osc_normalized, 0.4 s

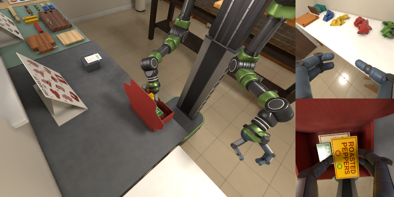R 519 -32 105, 17 0 -98, 0 -100 0, 52, tips 0 -32 144, 12 36 147, -12 37 146. L 475 532 267, 55 55 -62, 57 -80 -20, 45, tips 0 32 130, 12 -31 131, -12 -30 131. Base. Camera 926 355 864, -43 -42 -80, -77 63 8

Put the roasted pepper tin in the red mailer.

[-0.002, -0.005, -0.308, 0.000, 0.000, 0.000, 0.41, 0.000, 0.000, 0.000, 0.000, 0.000, 0.000, 0.000, 0.000, 0.000, 0.000, 0.000, 0.000, 0.000, 0.000, 0.000, 0.28, 0.000, 0.000, 0.000, 0.000, 0.000, 0.000, 0.000, 0.000, 0.000, 0.000, 0.000, 0.000]
